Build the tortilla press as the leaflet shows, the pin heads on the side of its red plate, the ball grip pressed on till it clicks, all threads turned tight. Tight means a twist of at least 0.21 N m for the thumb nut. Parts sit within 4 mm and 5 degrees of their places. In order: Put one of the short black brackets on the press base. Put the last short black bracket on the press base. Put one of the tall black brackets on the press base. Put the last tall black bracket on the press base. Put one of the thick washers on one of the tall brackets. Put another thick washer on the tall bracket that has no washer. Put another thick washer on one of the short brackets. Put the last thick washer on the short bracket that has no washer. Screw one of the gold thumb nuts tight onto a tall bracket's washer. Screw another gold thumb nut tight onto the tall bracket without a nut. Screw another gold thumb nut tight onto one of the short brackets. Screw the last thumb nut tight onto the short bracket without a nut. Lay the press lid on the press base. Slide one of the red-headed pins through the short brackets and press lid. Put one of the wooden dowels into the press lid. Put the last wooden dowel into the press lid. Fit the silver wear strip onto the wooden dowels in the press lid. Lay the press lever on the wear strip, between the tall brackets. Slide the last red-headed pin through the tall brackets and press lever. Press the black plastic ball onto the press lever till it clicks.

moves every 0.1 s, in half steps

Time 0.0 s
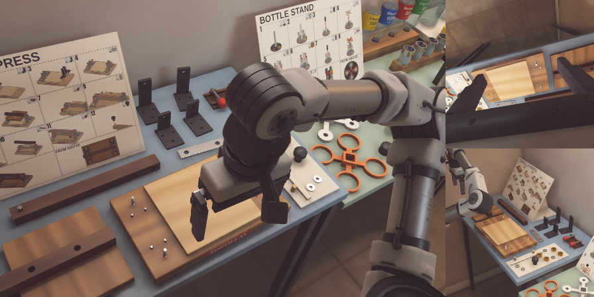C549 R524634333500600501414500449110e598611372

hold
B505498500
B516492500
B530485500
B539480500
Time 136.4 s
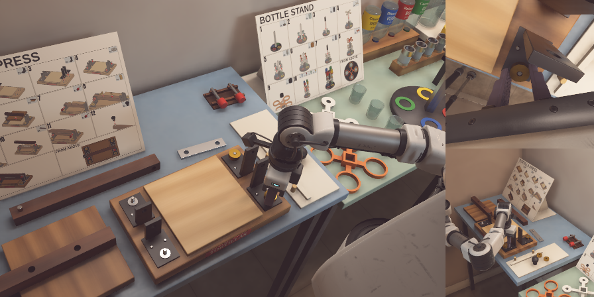C549 R556702395500600501532499595029e645645378

R500500500500612500500
R500500500500612500500
R500500500500610500500
R500500502500610500500
R500500502500612500500e498482498
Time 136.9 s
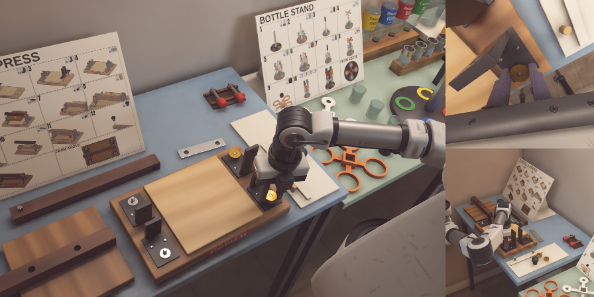C549 R555702395500600501598500519029e644639377

R500500502500612500500
R500500502500612500500
R500500502500612500500
R500500502500612500500
R500500502500612500500
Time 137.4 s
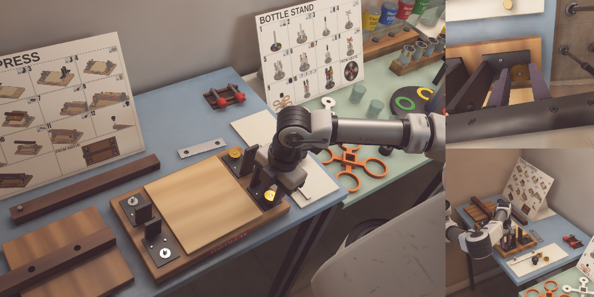C549 R555702395500600501556501417029e643632376

R500500502500604500500e498480496
R502500500500564500500
R502500500500522500500
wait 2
R500500500500500500510
R500500500500500500507
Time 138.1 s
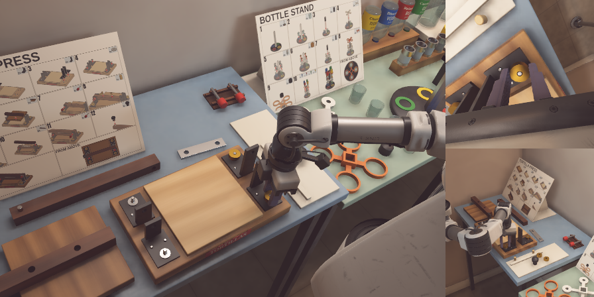C549 R555702395500600501520501402029e643629375

hold
hold
hold
hold
R500500500500474500500
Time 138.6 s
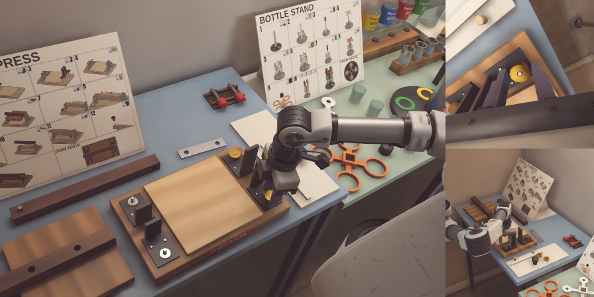C549 R555702395500600501520501402036e643629375

R500500500500430500500
R500500502500400500500
R500500502500390500500
R500500500500388500500
R500500500500388500500e504530506
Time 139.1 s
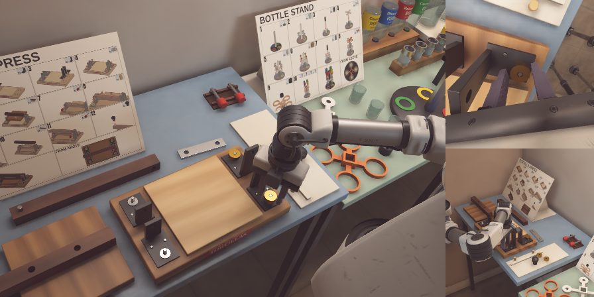C549 R555702395500600501593500462036e644635376

R500500500500388500500
R500500500502388500500
R498500500502388500500
R500500498500390500500e500528504
R500500500500390500500
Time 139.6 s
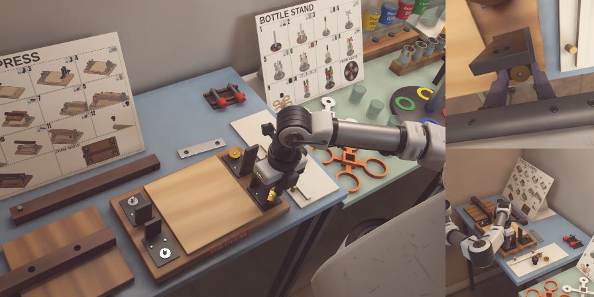C549 R555702395500600501584499553036e644642378

R500500500500388500500
R500500500500388500500
R500500500500390500500
R500500500500390500500
R500500500500388500500e502522502
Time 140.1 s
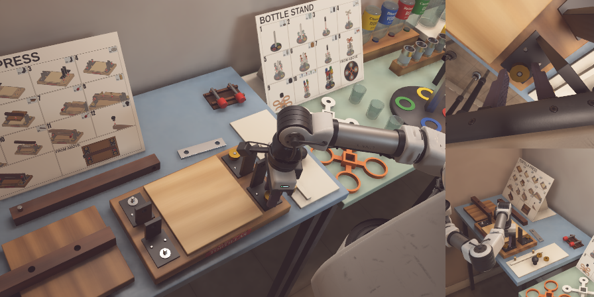C549 R555702395500600501485499599036e645647378

R500500500500388500500
R500500500500388500500
R500500500500388500500
R500500500500390500500e500522502
R500500500500390500500
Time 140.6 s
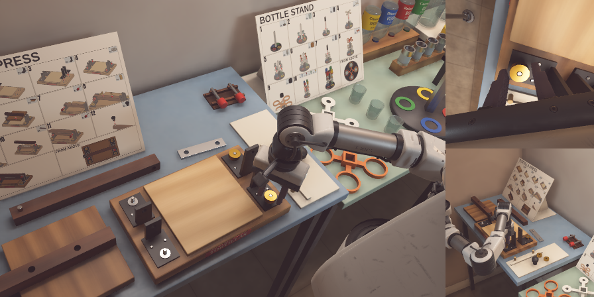C549 R555702395500600501406499535036e644652379

R500500500500388500500
R500500500502388498500
R500500500502388500500
R500500500500388500500
R500500500500390500500
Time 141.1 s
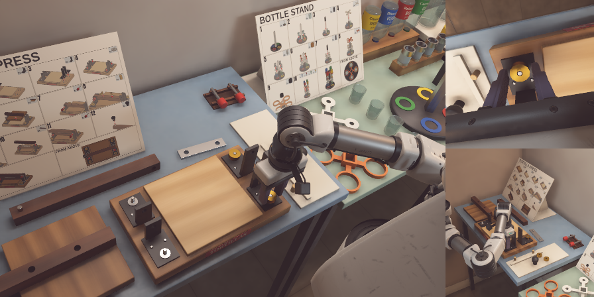C549 R556702395500600501424501436036e644656379

R500500500500414498500
R500502500500458498500
hold
R500500500
hold
R500500500500500500464
hold
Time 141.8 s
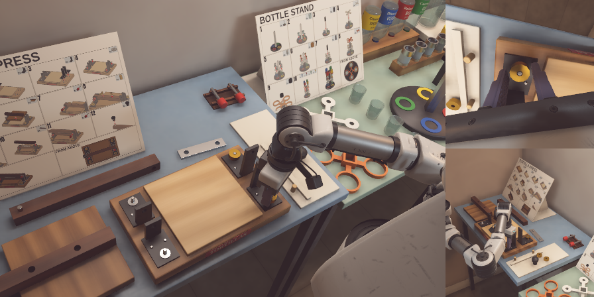C549 R556702395500600501445501416036e644656379

hold
hold
hold
hold
R500500500500526500500e500504500
R500500500500570500500
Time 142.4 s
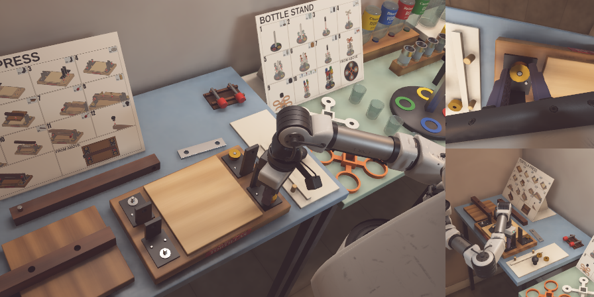C549 R556702395500600501439501421029e644657379

R500500500500600500500
R500500500500610500500
R500500500500612500500
R500500500500612500500
R500500500500612500500
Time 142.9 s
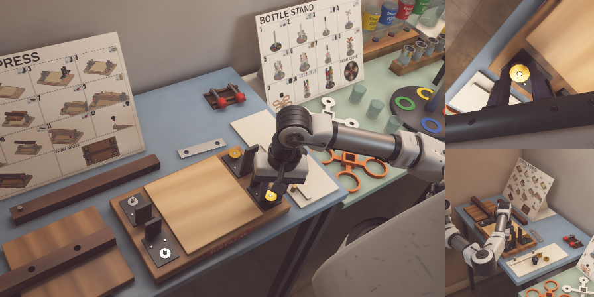C549 R556702395500600501400500510029e644653379

R500500500500612500500
R500500500500612500500
R500500500500612500500e502492498
R500500500500610500500
R500500500500610500500
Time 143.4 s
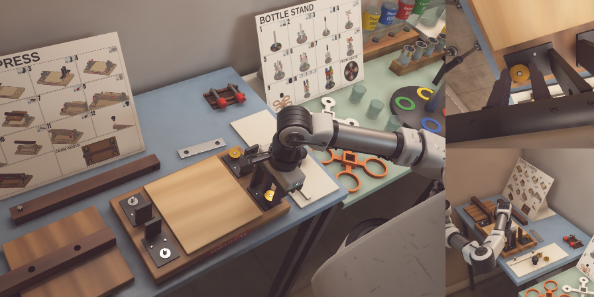C549 R556702395500600501459500591029e645650378

R500500500502612500500
R500500500500612500500
R500500500500612500500
R500500500500612500500
R500500500500612500500
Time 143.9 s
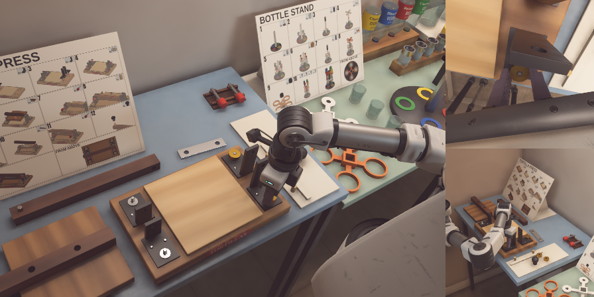C549 R556702395500600501551499586029e645644378

R500500500500612500500e498484498
R500500502500610500500
R500500502500610500500
R500500502500612500500
R500500502500612500500
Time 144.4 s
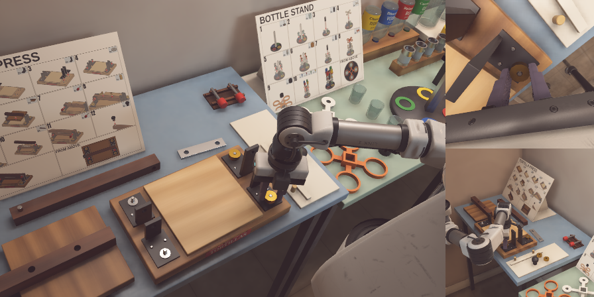C549 R555702395500600501599500488029e644638377

R500500502500612500500e496482498
R500500502500612500500
R500500502500612500500
R500500502500612500500
R500500500500586500500
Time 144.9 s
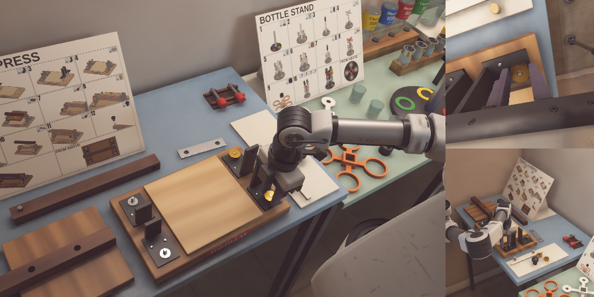C549 R555702395500600501548501412029e643632376

R500500500500542500500
hold
hold
R500500500500500500509
hold
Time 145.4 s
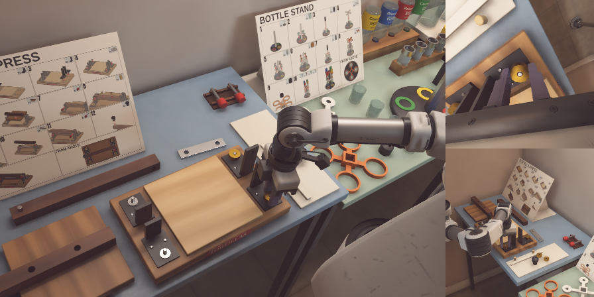C549 R555702395500600501520501402027e643630375

hold
hold
R500500500500492500500
R500500500500456500500
R500500500500418500500
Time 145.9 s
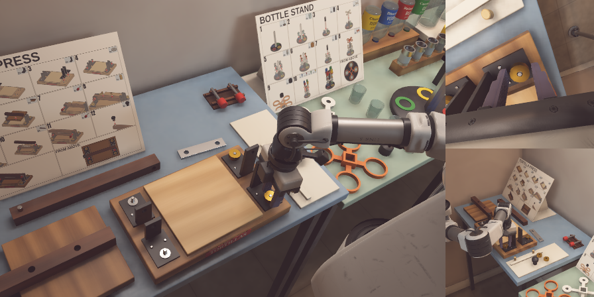C549 R555702395500600501542501409036e643631376

R500500500500400500500e502528506
R500500500500404500500
R500500500502440500500
R500500500
R500500500500496500500
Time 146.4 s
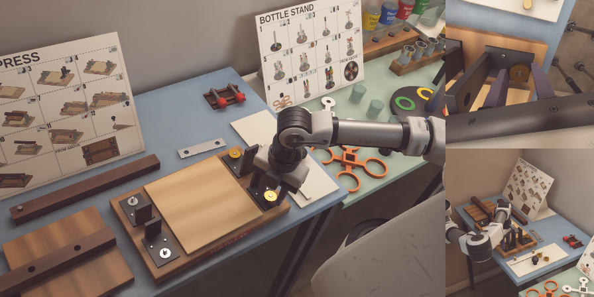C549 R555702395500600501584501445036e644635376

hold
hold
R500500500500502500464
hold
hold
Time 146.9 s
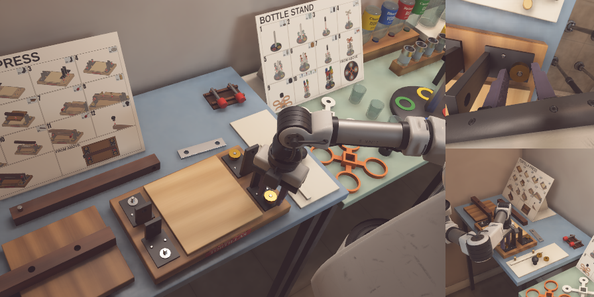C549 R555702395500600501584501445036e644635376

hold
hold
hold
R500500500500504500500
R500500500500530500500
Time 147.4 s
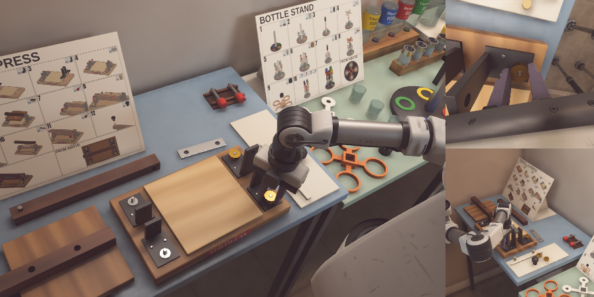C549 R555702395500600501581501442027e644635376

R500500500500554500500
R500500500500542500500
hold
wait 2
R500500500500502500515
hold
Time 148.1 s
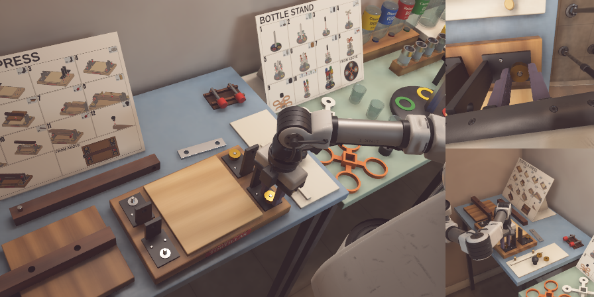C549 R555702395500600501566501425027e644633376

hold
hold
hold
hold
R500486500
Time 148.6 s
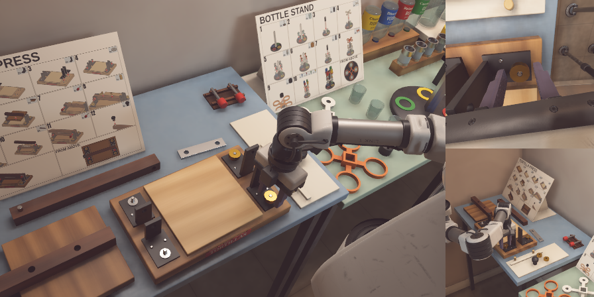C549 R555702395500600501566501425042e644633376

R500464500
R508438508500492500500e506484486
R520414520500476500500e512484478
R538416536500462500500e518492472
R557440557500454500500e524510472
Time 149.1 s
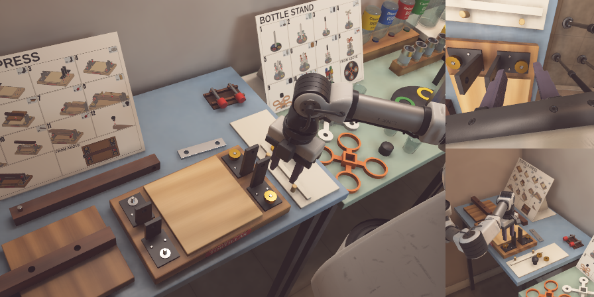C549 R561683401500600502580501440042e646629371

R567470575498450500500e524528480
R567498589500450498500e514534494
R553520595500450498500e502540512
R535536600500450498500
R515548602502452500500
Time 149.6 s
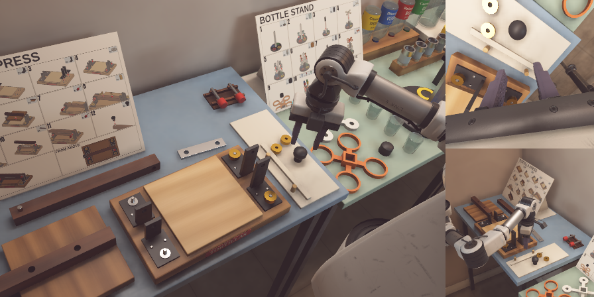C549 R575684423500600500598500478042e649639372

R497558600502452500500
R487562594502452498500
R485566586502452498500
R487562568502462500500
R491550542502476500500
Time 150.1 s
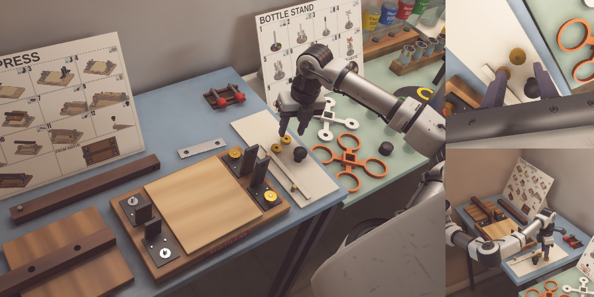C549 R572701448499600500598500522042e638648384

R496532520502488500500
R496516508502494500500
R498504502
hold
hold
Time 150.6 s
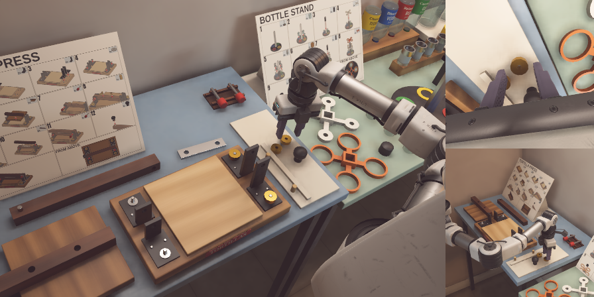C549 R572704449500600501597500526042e637650386

R500512500
R500524500
R500524500
R500518500
R500510500
